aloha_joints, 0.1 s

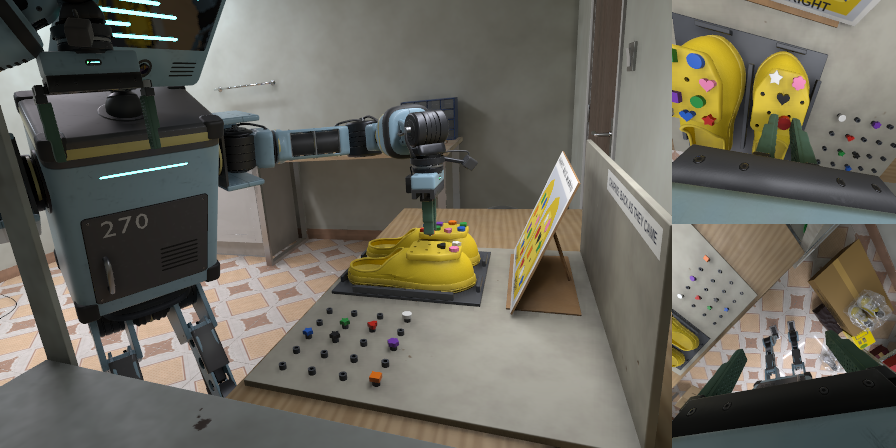R joints 139 26 -72 95 -63 114 -101, 419 -107 407, 0 0 -100, 0 -100 0, 110. L joints 107 70 -76 93 -92 96 -129, 496 461 155, 1 -1 -100, 48 -88 2, 18. Torso joints 426. Base. Camera 1091 -239 440, -77 58 -28, 62 78 -10
[1.868, 1.216, -1.328, 1.621, -1.603, 1.675, -2.243, 0.16, 2.423, 0.449, -1.260, 1.661, -1.107, 1.996, -1.766, 1.00, 0.426, 0.000, 0.000, 0.000]

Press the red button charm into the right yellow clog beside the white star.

[1.862, 1.238, -1.320, 1.541, -1.615, 1.674, -2.346, 0.00, 2.424, 0.449, -1.259, 1.661, -1.107, 1.997, -1.766, 1.00, 0.425, 0.000, 0.000, 0.000]
